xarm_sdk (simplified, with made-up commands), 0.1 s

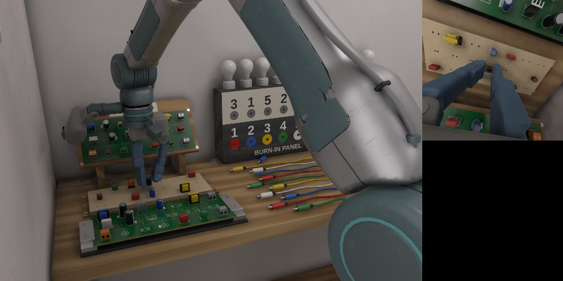R 632 -30 39, -1 0 -100, 33 94 0, 15. Base. Camera -98 347 398, 75 -58 -32, -62 -78 -3
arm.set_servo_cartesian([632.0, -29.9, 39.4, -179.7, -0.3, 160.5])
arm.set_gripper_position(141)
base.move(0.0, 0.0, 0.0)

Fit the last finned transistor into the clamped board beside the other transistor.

arm.set_servo_cartesian([611.2, -18.9, 55.2, -179.7, -0.3, 160.5])
arm.set_gripper_position(86)
base.move(-0.2, 0.0, 0.0)
